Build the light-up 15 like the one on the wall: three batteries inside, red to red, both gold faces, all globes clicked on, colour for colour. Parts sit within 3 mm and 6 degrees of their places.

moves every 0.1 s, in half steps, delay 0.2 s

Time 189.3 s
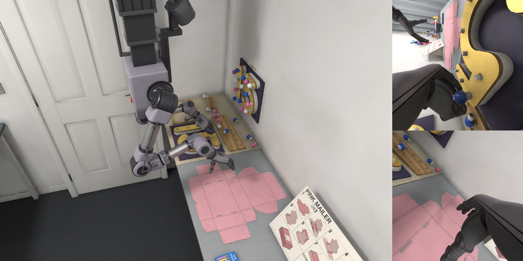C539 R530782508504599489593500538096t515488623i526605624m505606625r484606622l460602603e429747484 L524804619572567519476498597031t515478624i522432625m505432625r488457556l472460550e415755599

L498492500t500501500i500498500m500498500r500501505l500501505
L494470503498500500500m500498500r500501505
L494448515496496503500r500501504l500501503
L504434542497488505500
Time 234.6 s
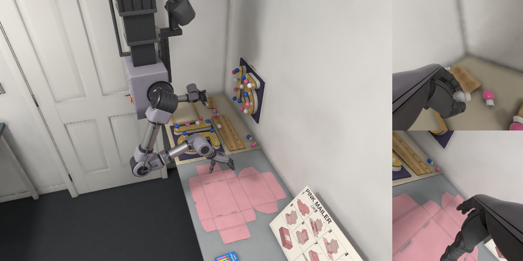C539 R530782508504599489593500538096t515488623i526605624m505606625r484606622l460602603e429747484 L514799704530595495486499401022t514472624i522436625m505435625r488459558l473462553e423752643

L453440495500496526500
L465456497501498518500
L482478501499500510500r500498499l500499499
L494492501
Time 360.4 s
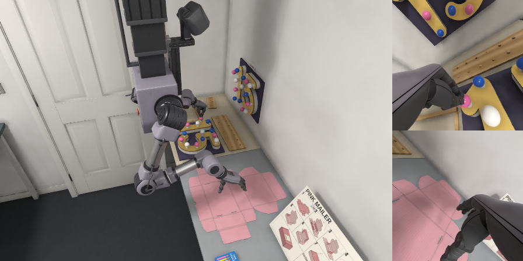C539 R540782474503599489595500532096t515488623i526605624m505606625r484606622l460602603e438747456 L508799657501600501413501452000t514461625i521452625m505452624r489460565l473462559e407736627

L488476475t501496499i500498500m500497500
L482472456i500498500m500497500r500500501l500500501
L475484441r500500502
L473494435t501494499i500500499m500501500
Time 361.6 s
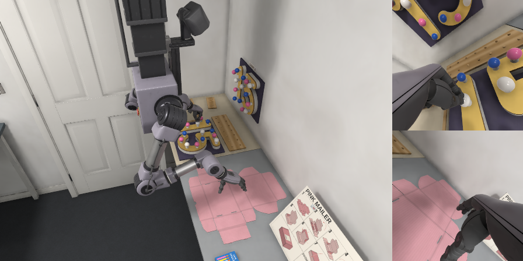C539 R541782474503599489595500532096t515488623i526605624m505606625r484606622l460602603e438747456 L501799642501600501413501451000t514461625i521451625m505451624r489460565l473462559e400739613

L495506495t502487496m500504500r500500498l500500498
L491486493498500502500
L472476490501500504500t501496498i500498500m500497500
L450472487501500508500t501497499r500500501l500500501
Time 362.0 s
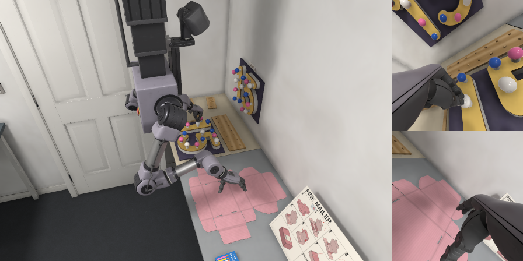C539 R541782474503599489595500532096t515488623i526605624m505606625r484606622l460602603e438747456 L501798642500600501413500451000t514461626i520452625m505452625r489460564l473462558e400739613

L427484482504500512500t501495499i500500499m500499500r500500502
L422494479504500514500t502487496i500505498m500504498r500500501
L441506482501500510500t502486495i499507497m500505497r500500499l500500499
L466512491501500506500t502488496i499506498r500500497l500500498
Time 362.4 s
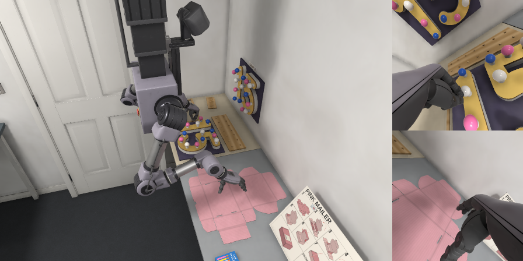C539 R540782474503599489595500532096t515488623i526605624m505606625r484606622l460602603e438747456 L489794639494600502413496451000t514459625i521448625m505450625r489460565l473462558e390728617

L490518499t502487496i499507498
L498522498t502489496i499506498m500504498r500500497l500500498
L500528500t501497499i500503499m500501500r500500497l500500498
L500532500t501499499i500501499m500500501r500499499l500499499
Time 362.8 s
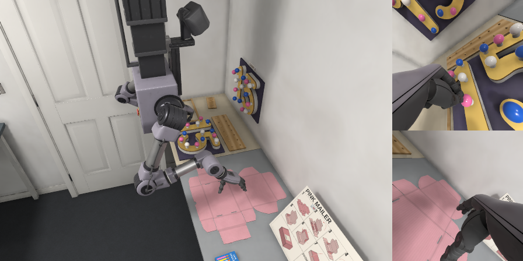C539 R541782474503599489595500532096t515488623i526605624m505606625r484606622l460602603e438747456 L483797638490599503413493451000t514457625i521448626m505450625r489460562l473462557e388727614

L496528501t501493498i500503499m500501500r500500502l500499501
L492528497t502485495i499508497m500505499r500500502l500500501
Lt501489497i499507498m500503500
hold
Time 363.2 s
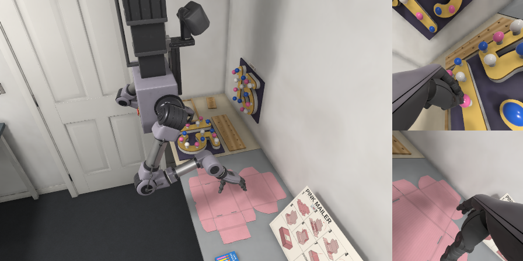C539 R540782474503599489595500532096t515488623i526605624m505606625r484606622l460602603e438747456 L484799638491600503413494452000t514460625i521449625m505453623r489459561l473462556e388729612

hold
L493506497
L490484497
L471474492501500504500t501496499i500500499m500497501r500500501l500500501
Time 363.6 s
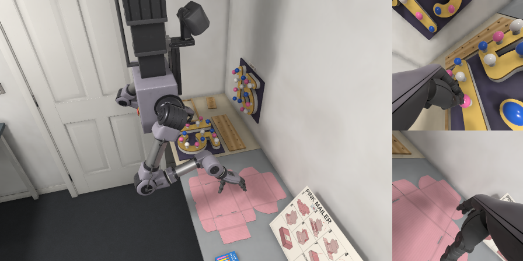C539 R540782474503599489595500532096t515488623i526605624m505606625r484606622l460602603e438747456 L484799638490599503413493452000t514460625i521451625m505454624r489459562l473462556e388729613

L448470487503500508500r500500502l500500502
L426484480504500512500t501495499r500500503
L422496477504500514500t501490497i500504499m500502498r500500502
L441506484501500510500t501489496i500506498m500504498r500500499l500500499
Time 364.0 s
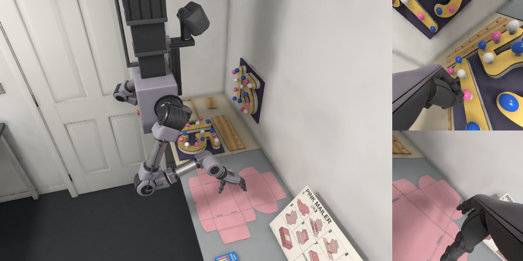C539 R541782474503599489595500532096t515488623i526605624m505606625r484606622l460602603e438747456 L476794636486599504413490451000t515459625i521448625m505450625r489459563l473462558e382719617

L466512491501500506500t501493498i500505499m500502499r500500499l500500499
L490518497t501493498m500502499
L498524498t501495499i500504499r500500497l500499498
L500528500t501498499i500502499m500499500r500500499l500500499
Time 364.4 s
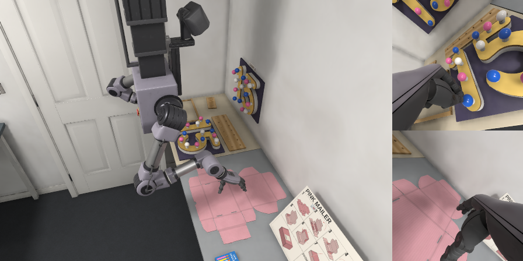C539 R540782474503599489595500532096t515488623i526605624m505606625r484606622l460602603e438747456 L465795633481598506414486451000t514457625i521448626m505450625r489459564l473462557e378715614

L498530502t501499499r500500501l500500501
L494528501t501497499m500500501r500500503
L492522499t503478492i499511496m500510497r500500501
L492504497t502482494i499508497m500507498r500500498l500500499
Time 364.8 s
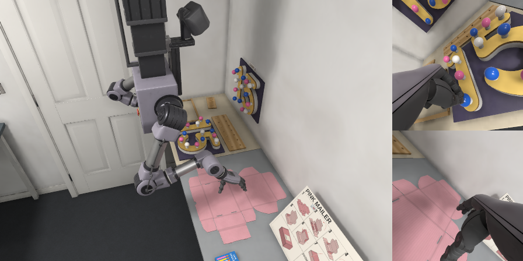C539 R541782474503599489595500532096t515488623i526605624m505606625r484606622l460602603e438747456 L466799634481598506414487451000t514461625i521450625m505451624r489460563l473462557e378718610

L495484493t502487496i500505498m500504499
L509472475497498494500t501498499i500499500m500498500r500500499
L528470458496500486500m500497500r500500502l500500501
L537484444496500482500t501494498i500502499m500500499l500500502
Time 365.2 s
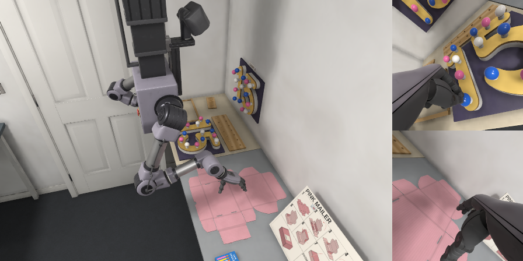C539 R540782474503599489595500532096t515488623i526605624m505606625r484606622l460602603e438747456 L465797632481598506414486451000t514459625i521450625m505452625r489459562l473462557e377717610

L538494442496500482500t501489496i500505498m500503498l500500501
L536500442496500482500t502486496i499506498m500505498r500500499l500500499
L535502447496500484500t502486495i499507497r500500498l500500498
L525506460496500486500t502486495r500500497
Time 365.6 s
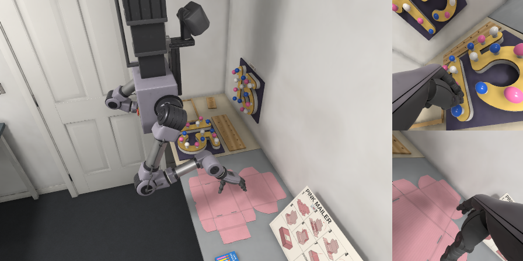C539 R540782473503599489595500532096t515488623i526605624m505606625r484606622l460602603e438747456 L472794623490599503413493451000t514458625i521449625m505450625r489459564l473462558e378724592

L517512475t501495499i500503499m500501500r500500497l500500498
L505518491497500496500t501497499i500502500m500500499r500499499
L501524496t501497499i500502500m500500499r500500501l500499500
L498530500t500499499i500501499m500499500r500500503l500500502
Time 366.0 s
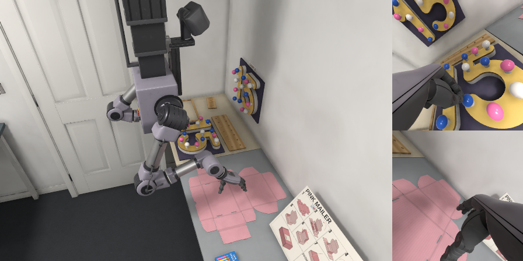C539 R541782473503599489595500532096t515488623i526605624m505606625r484606622l460602603e438747456 L477795614499600501413500451000t514457625i521448625m505451625r489459561l473462556e383729573

L500532500t500497499i500502499m500501500
L498528498t501490497i500506498m500505500
L498528498
Li500505498
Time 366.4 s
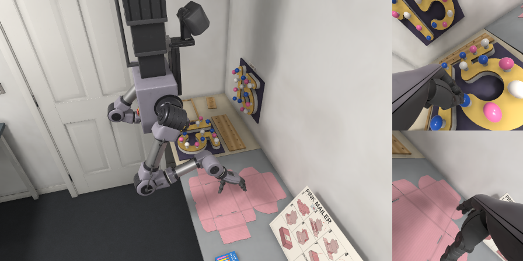C539 R540782474503599489595500532096t515488623i526605624m505606625r484606622l460602603e438747456 L478799614501600500413501451000t514460625i521451625m505452623r489459563l473462557e384730573

L495530497r500500499
hold
hold
L498508498
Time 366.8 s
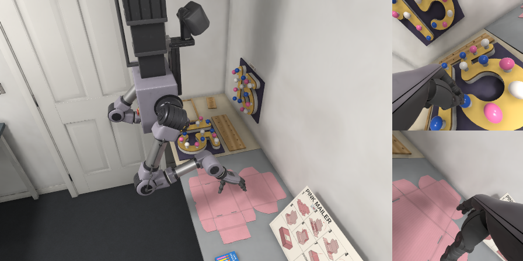C539 R540782474503599489595500532096t515488623i526605624m505606625r484606622l460602603e438747456 L478799614501600500413501451000t514461625i520453625m505454624r489459563l473462557e384730573

L498486500500500500500i500503499m500501500
L501468506504502499500t501496498i500495501m500494501r500500501
L500454514507504503500t501511500i502483503m500481502r500501502l500500502
L500452528513508508500t501522500i503473501m500474501r500501503
L498452541520514513500t501522500i502476501m500476500
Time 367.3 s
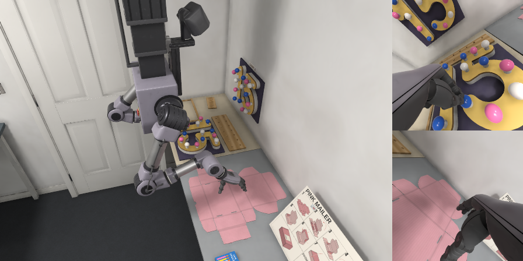C539 R540782473503599489595500532096t515488623i526605624m505606625r484606622l460602603e438747456 L478796614500600501412500452000t514460625i521451625m505452625r489459563l473462557e383729574

L497458547525516517500i502484498
L497466549525516517500t500506499i501493498
L499472549527514516500
L497474551527514516500
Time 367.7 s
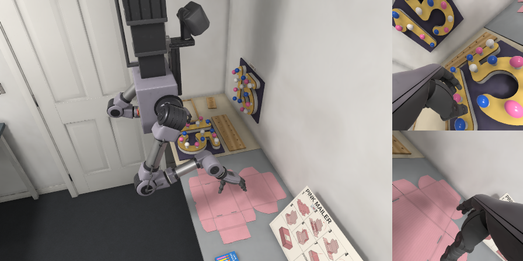C539 R540782474503599489595500532096t515488623i526605624m505606625r484606622l460602603e438747456 L477785624491598516408498460042t515482625i523425626m505424625r489460566l473462559e381728587

L497476553527516516500
L495478553525516517500
L497482547520512513500
L497486537516508510500
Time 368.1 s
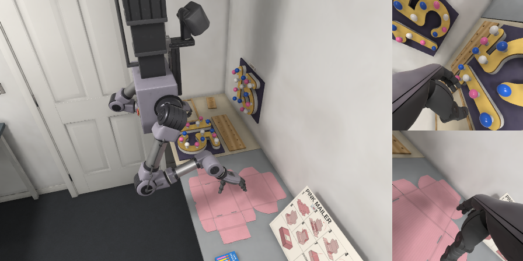C539 R541782473503599489595500532096t515488623i526605624m505606625r484606622l460602603e438747456 L477780633484593532405495468044t515483624i523423625m505423625r489460566l473462559e382727598

L497492525509506507500
L498496516505504503500
L499500508502502502500
hold
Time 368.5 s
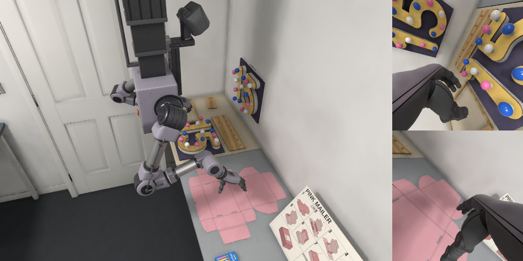C539 R541782474503599489595500532096t515488623i526605624m505606625r484606622l460602603e438747456 L476777642480588544404491474044t515483624i523423625m505423625r489460566l473462559e382722613

hold
L500500500
hold
hold
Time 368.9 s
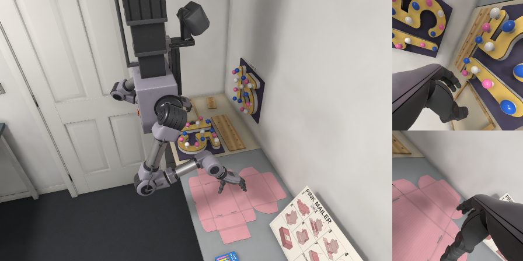C539 R541782473503599489595500532096t515488623i526605624m505606625r484606622l460602603e438747456 L476777643480587545404491475044t515483624i523423625m505423625r489460566l473462559e382721616

hold
hold
hold
hold
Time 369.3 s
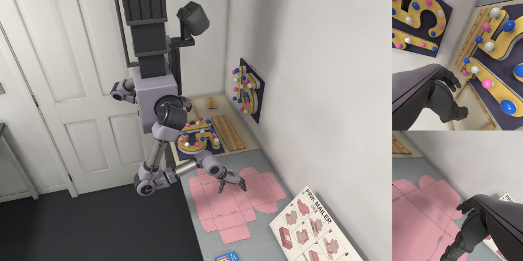C539 R541782474503599489595500532096t515488623i526605624m505606625r484606622l460602603e438747456 L476777643480587545404491475044t515483624i523423625m505423625r489460566l473462559e382720616

hold
hold
hold
hold
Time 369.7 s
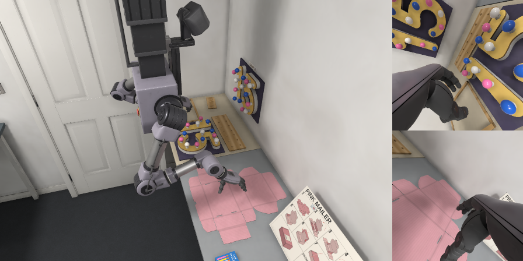C539 R540782474503599489595500532096t515488623i526605624m505606625r484606622l460602603e438747456 L476777643480587545404491475044t515483624i523423625m505423625r489460566l473462559e382721616

done
